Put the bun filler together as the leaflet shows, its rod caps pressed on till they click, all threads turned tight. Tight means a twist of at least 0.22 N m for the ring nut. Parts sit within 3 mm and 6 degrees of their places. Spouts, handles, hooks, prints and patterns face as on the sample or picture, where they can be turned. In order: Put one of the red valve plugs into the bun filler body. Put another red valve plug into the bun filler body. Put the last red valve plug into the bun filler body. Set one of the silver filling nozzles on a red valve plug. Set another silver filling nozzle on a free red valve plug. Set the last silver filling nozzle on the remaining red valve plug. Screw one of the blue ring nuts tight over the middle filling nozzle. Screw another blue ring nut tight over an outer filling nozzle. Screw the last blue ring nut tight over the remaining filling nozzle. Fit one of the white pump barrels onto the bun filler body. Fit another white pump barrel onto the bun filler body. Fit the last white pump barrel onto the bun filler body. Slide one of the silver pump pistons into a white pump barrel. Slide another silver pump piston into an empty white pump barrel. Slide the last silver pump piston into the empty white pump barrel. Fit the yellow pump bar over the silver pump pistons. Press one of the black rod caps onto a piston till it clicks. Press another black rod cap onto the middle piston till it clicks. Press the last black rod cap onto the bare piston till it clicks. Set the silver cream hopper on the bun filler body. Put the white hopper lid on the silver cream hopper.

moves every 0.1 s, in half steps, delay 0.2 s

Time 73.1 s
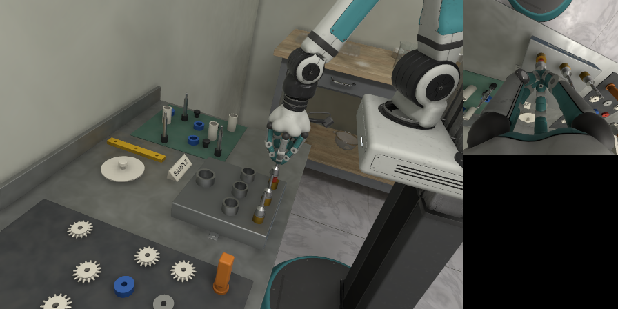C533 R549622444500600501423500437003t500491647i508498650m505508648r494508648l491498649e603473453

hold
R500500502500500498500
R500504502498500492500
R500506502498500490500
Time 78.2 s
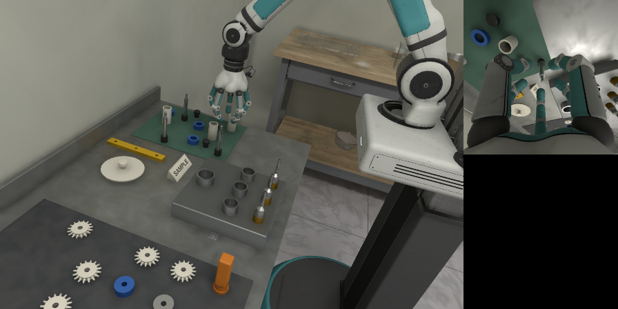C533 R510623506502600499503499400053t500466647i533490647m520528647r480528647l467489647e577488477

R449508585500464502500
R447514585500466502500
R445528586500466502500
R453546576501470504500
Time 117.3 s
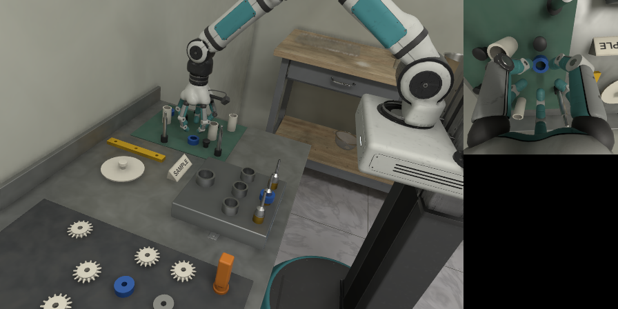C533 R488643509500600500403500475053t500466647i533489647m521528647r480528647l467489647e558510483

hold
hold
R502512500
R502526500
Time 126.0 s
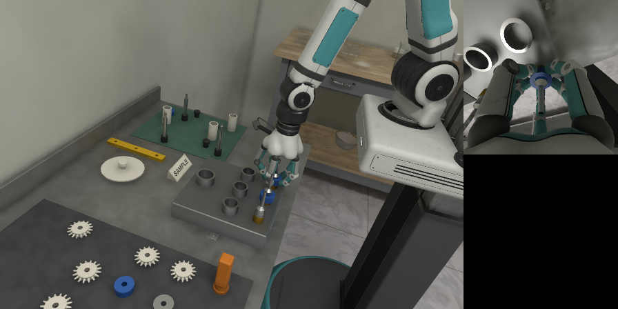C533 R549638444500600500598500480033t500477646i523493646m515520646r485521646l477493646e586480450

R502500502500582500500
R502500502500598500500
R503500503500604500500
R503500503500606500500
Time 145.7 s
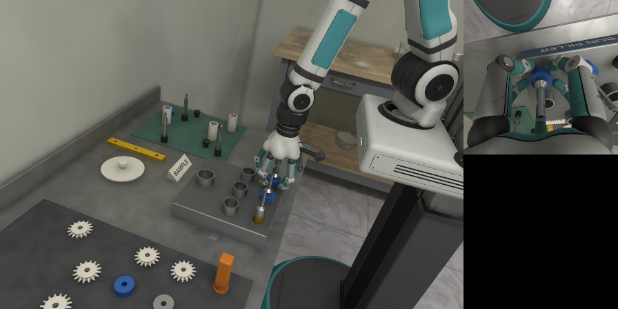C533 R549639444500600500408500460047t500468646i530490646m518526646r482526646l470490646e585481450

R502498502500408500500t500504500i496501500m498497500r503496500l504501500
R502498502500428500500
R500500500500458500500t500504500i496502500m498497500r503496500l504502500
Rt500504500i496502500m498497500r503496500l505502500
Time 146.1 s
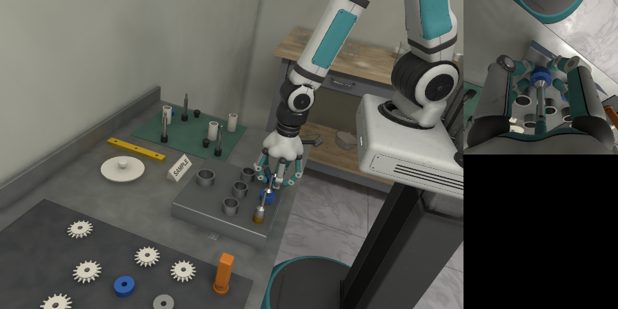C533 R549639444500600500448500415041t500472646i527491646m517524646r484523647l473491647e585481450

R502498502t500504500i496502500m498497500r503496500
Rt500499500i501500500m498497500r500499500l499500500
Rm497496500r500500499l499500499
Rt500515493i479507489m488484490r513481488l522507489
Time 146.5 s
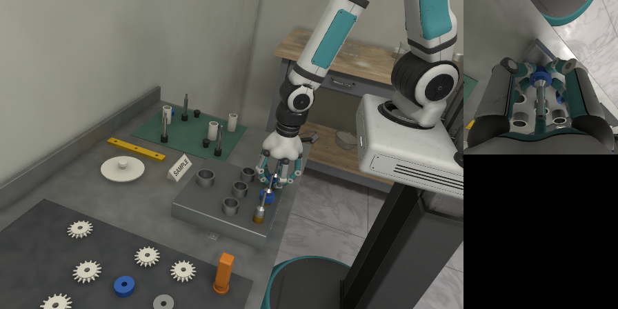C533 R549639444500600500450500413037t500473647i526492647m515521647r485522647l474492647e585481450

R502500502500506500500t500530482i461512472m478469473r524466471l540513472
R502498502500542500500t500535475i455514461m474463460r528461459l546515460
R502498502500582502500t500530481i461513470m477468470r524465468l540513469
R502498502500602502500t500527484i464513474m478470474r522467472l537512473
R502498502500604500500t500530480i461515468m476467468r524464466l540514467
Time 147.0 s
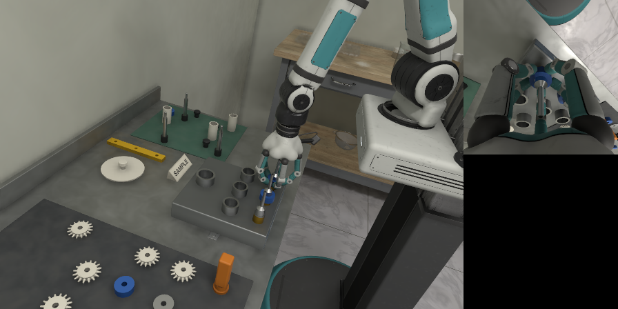C533 R549639444500600500433500426032t500476645i523492645m514519646r487520646l477492646e584481450

R502498502498604500500t500533476i457516462m474464462r526461460l543515461
R502498502500604500500t500536473i454516457m472462457r527459455l546516456
R502498502500604500500
R502496502500604500500i455517457
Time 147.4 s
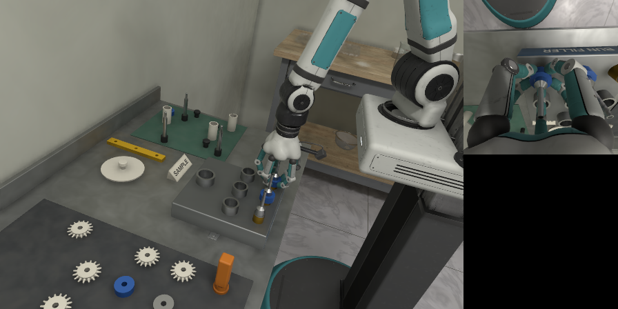C533 R549639444500600500400500494032t500477645i523492645m514520646r487520646l477493646e584481450

R502496502500606500500
R502498502500600500500
R502496502500578502500
R502496502500556502500
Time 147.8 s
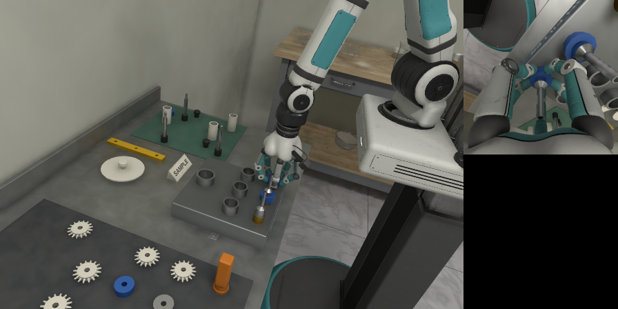C533 R549639444500600500424500565032t500477645i523492645m514520645r487520646l477493646e584481450

R502496502500546500500
R502496502500544500500t500531479i459516465m475465465r524461462l542515464
R502496502500542500500t500526484i465515473m479469473r521465471l537513472
R502496502500542500500i465515474m479470474l536513473
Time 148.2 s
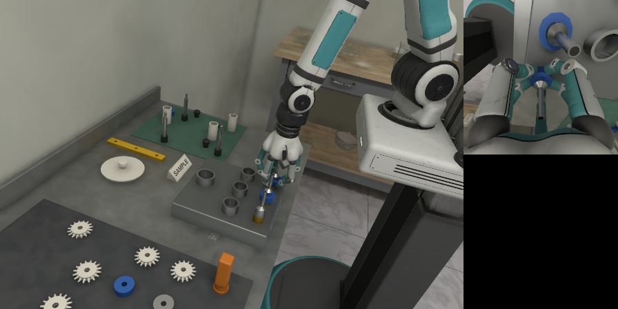C533 R549639444500600500462500593032t500477645i523492645m514520646r487520646l477493646e584481450

R502496502500542500500r521466471
R502496502500542500500
R502498502500542500500t500528482i463515470m477468470r522464468l538514469
R502498502500542500500t500531479i459516465m475465465r524461463l542515464
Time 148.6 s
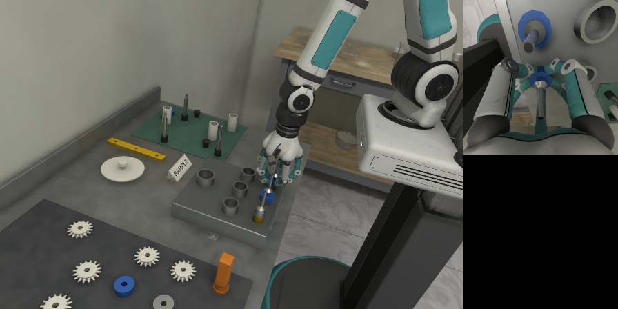C533 R549639444500600500493500600032t500477645i523493646m514520646r487521646l477493646e584481450

R502496502500542502500t500534475i456517459m473463460r525459457l545515458
R502496502500544502500t500535474i454516456m471462457r526457454l546515456
R502496502500544500500r525457454l546514456
R502496502500544500500m470463457l546513457
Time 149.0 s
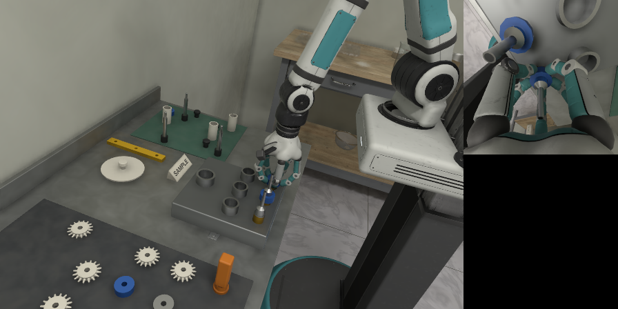C533 R549639444500600500524500597032t500477645i523493646m516518646r489521646l477495645e584481450

R502496502500544500500
R501496504500542500500i455519456m467465457r521455455l546510457
R501496504500534500500r519454455l546507457
R501496504500524500500t501536473i455522456m465467457r518454455l547506458
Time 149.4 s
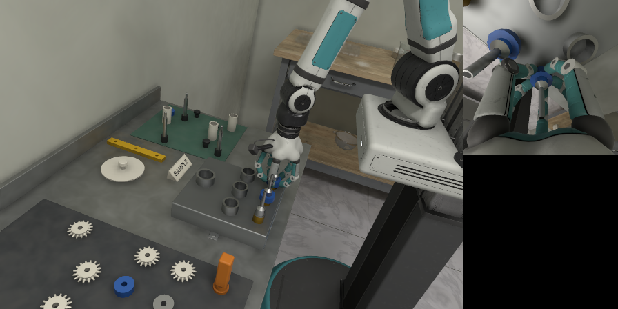C533 R549639444500600500552500586032t500476645i523490646m519516645r493522645l478497645e584481450

R501496504500518500500
R502498502500496500500t501536473m464468457r517454455l547505457
hold
Rt501535473i455522455r517453454
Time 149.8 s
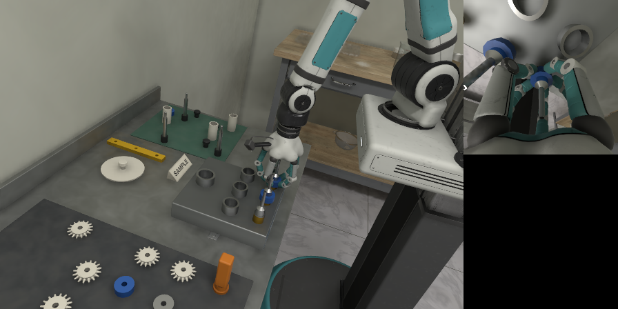C533 R549639444499600500558500582032t500477645i523491646m518517645r492522645l478496645e584481450

hold
Rt501536473m464467457r518454455l547506457
Rt501525484i465515473m473473473r515463471l535507475
Rt500506497i491505496m492493496r503490496l510502496
Rt500499500i499500500m500500501r500500501l501500500
Ri500501500m500501500r499500500l500499500
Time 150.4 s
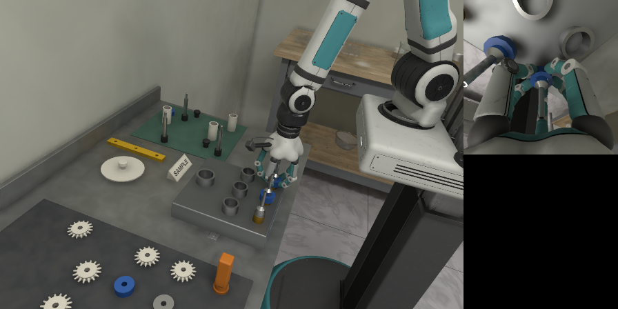C533 R550639444500600500556500583033t500475645i524491646m518517646r491522646l477495646e584481450

Rt500500499r499500499l500499499
Rt500500499i500501499m499501499l500499499
Rt500497499i502500499m500503499r498501499l498498499
Rt500494501i505499500m501506500r493504500l494496500
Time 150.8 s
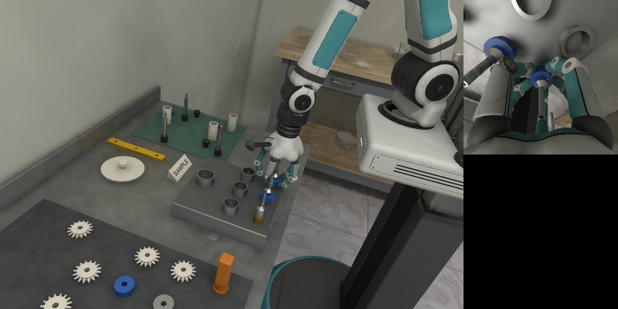C533 R549639444500600500557500582037t500473645i526490647m520519646r490524646l475495646e584481450

Rt500493501i506499500m500507500r491504500l493495500
Rt500497501i504500500r493502501l495497501
R502492502i501500500r496500501
R502474502
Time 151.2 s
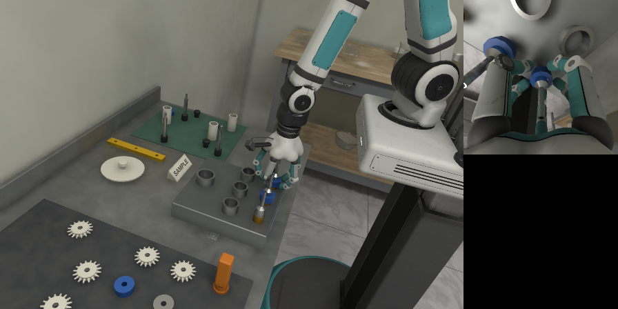C533 R550639444500600500557500582049t500467646i531490646m520526646r482527646l469491646e584481450

R500450502
R501422504
R495408513t500498500i502499500m501502500r499501500l499499500
R478418540
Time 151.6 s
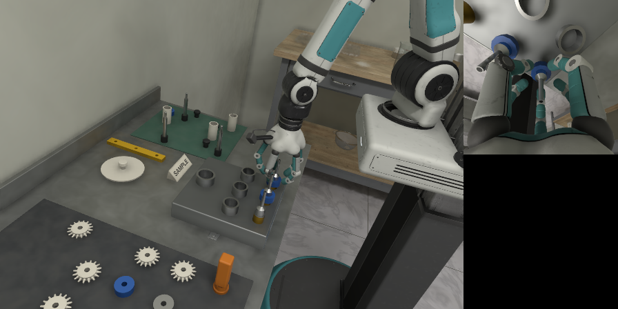C533 R549627445499600500557500582049t500468646i531490646m520526646r481527647l468490646e595476452

R459444566
R447476585i501500500
R443500595
R442510597
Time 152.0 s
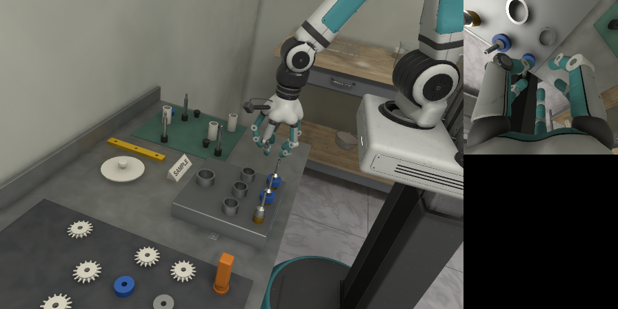C533 R540617459500600500557501582053t500466646i533489646m521528646r480528647l468490646e603473457

R444512597
R444512598
R444512598
R444512597
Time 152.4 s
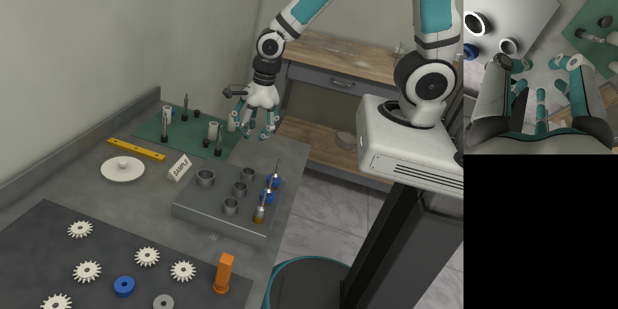C533 R529619477500600499557500582053t500466646i533489646m521528646r480528647l468490646e592477464

R446510596
R446510596
R445510594
R446510590
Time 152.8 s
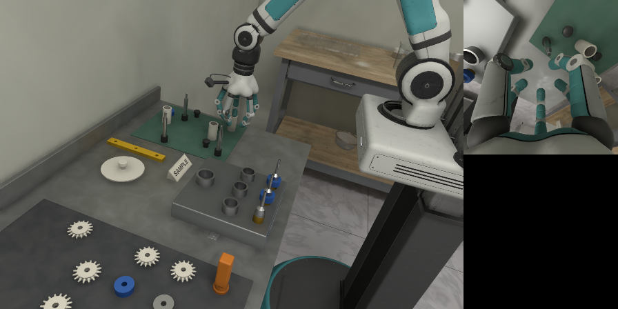C533 R515622501500600500557500582053t500466646i533489646m521528646r480528647l468490646e582484474

R454512578
R472518551
R487520525
R497512507
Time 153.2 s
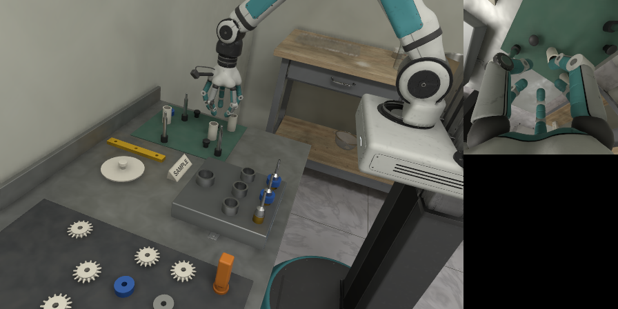C533 R507625514500600500557500582053t500466646i533489646m521528646r480528647l468490646e574492482

hold
R502498500500500500500
hold
hold
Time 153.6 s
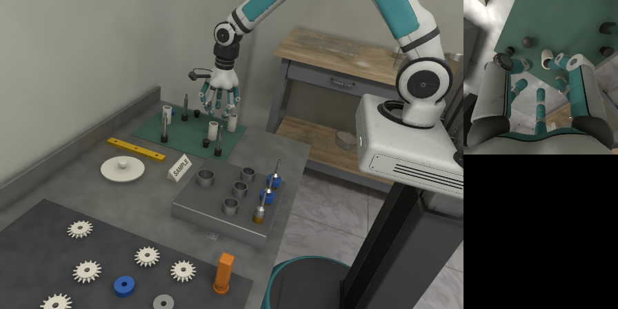C533 R506627515500600500557500582053t500466646i533489646m521528646r480528647l468490646e573494483

hold
hold
R504498499
hold
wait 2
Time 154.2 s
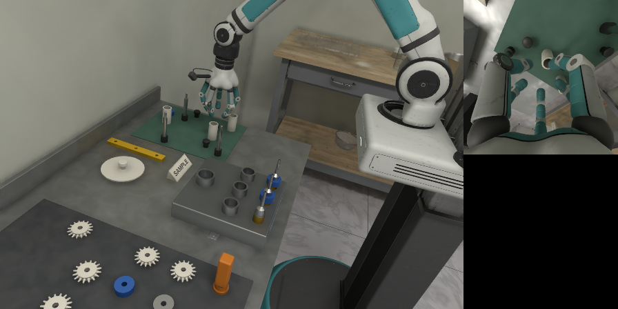C533 R506627515500600500557500582053t500466646i533489646m521528646r480528647l468490646e573494483

B505504500
R502498500 B515512500
B525521500
R495502495 B530526500
B528524499
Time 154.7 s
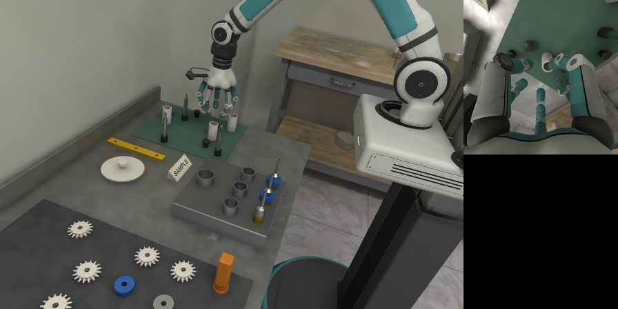C533 R498627512500600500557500582053t500466646i533489646m521528646r480528647l468490646e566494480

B518515499
hold
hold
hold
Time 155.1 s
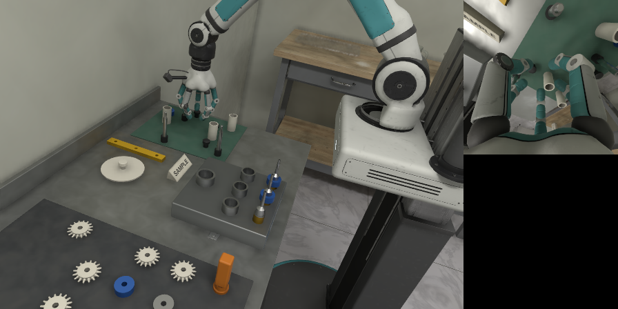C533 R489627507501600500557500582053t500466646i533489646m521528646r480528647l468489646e556493476

hold
hold
hold
hold
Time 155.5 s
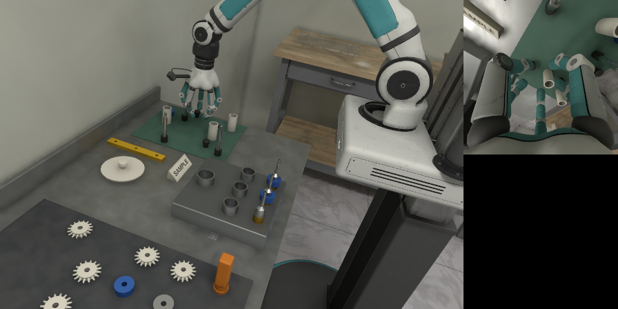C533 R490627508500600500557500582053t500466646i533489646m521528646r480528647l468489646e557494476

hold
R496486511500494500500
R487476525500484500500
R470480550500468500500
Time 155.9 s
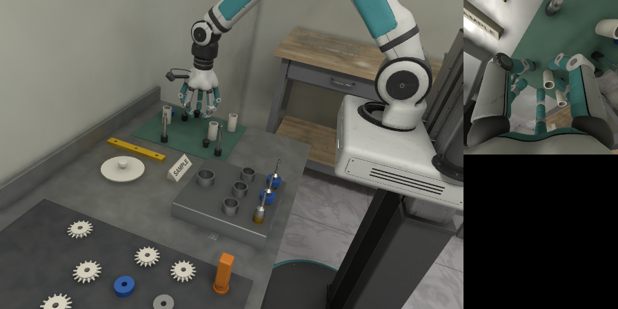C533 R490626509500600500556500583053t500466646i533489646m521528646r480528647l468489646e557494476

R457490573500452500500
R447494586500438500500
R448494587500430500500
R449494585500426502500
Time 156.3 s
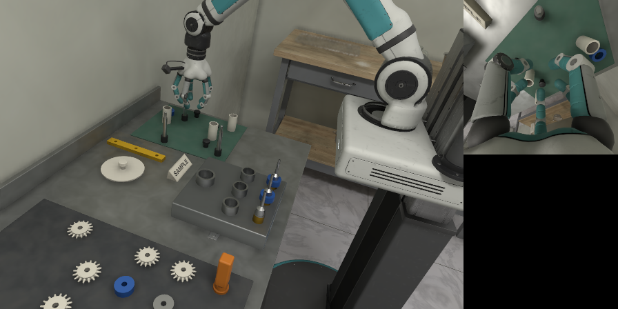C533 R481623523501600500525500597053t500466646i533489646m521528646r480528647l468489646e553500482

R451494585500426502500
R449494585500426502500
R449500585500428500500
R455522574500436500500
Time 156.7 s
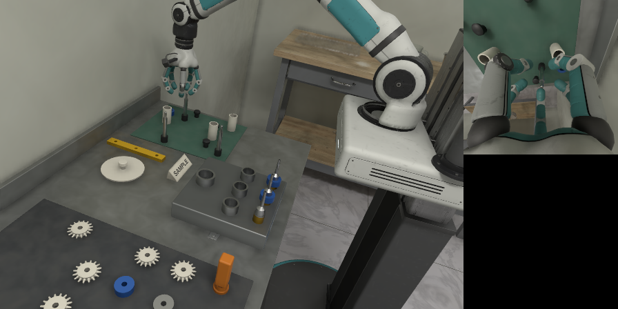C533 R470622541500600500471501596053t500466646i533489646m521528646r480528647l468489646e546515492

R463544562500446502500
R476566538502462502500
R491580516502480502500
R498572502
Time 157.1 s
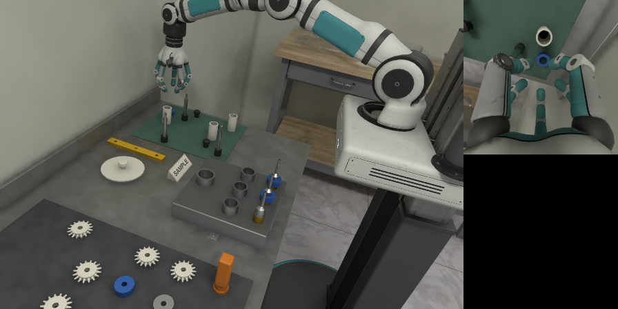C533 R461632554501600499436501577053t500466646i533489646m521528646r480528647l468489646e541537499

R502550500
R502524498
hold
R502498500
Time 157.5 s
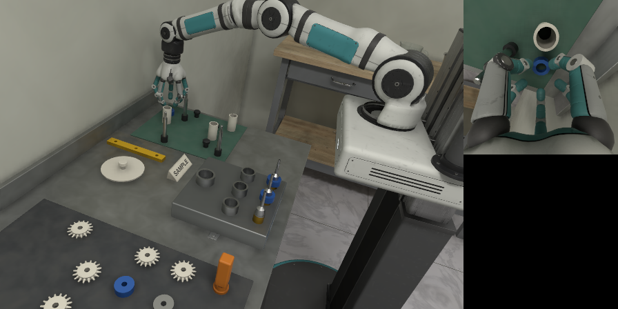C533 R461644555501600500434500575053t500466646i533489646m521528646r480528647l468489646e539545500

R502498500
hold
R502508498
R502522498
R502532498
